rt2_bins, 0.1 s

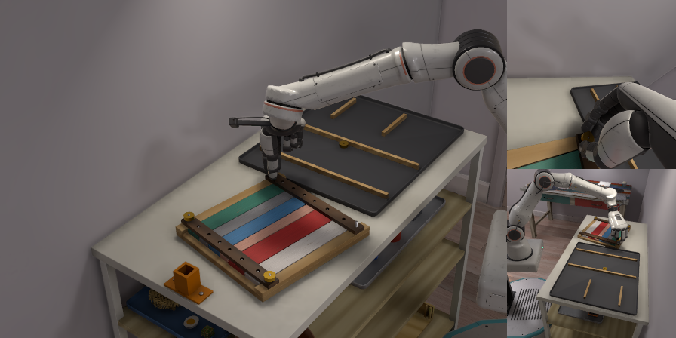R 723 31 63, 2 1 -100, 38 -93 0, 15, tips 22 47 177, 34 83 178, 9 84 177, -14 61 79, -31 59 72. Base. Camera 140 1529 1132, 33 -77 -55, -93 -36 -4

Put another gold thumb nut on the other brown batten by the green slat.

0 128 128 128 128 129 106 254 128 128 128 128 128 128 128 128 128 128 128 128 128 128 128 128 128 128
